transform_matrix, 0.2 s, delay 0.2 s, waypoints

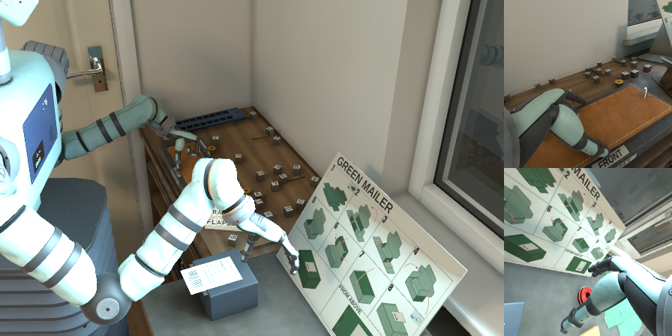R 539 -173 176, 2 -9 -100, 95 -31 5, 81, tips 13 -10 103, 18 89 104, 3 90 105. L 351 370 56, 19 -50 -85, -94 -34 -1, 54, tips 9 2 105, 14 -92 102, 5 -38 53. Base. Camera 492 -996 933, 2 84 -55, 100 -2 0
right matrix: 0.316 0.948 0.018 0.539 0.945 -0.313 -0.095 -0.173 -0.084 0.047 -0.995 0.176; gripper: 0.081; thumb: 0.013 -0.010 0.103; index: 0.018 0.089 0.104; middle: 0.003 0.090 0.105
left matrix: 0.286 -0.939 0.190 0.351 -0.795 -0.343 -0.500 0.370 0.534 -0.008 -0.845 0.056; gripper: 0.054; thumb: 0.009 0.002 0.105; index: 0.014 -0.092 0.102; middle: 0.005 -0.038 0.053
base: 0.000 0.000 0.000

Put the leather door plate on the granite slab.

right matrix: 0.316 0.948 0.018 0.539 0.945 -0.313 -0.095 -0.173 -0.085 0.047 -0.995 0.176
left matrix: 0.286 -0.942 0.173 0.350 -0.803 -0.335 -0.493 0.371 0.522 0.002 -0.853 0.053; gripper: 0.081; thumb: -0.003 0.026 0.092; index: 0.015 -0.108 0.093
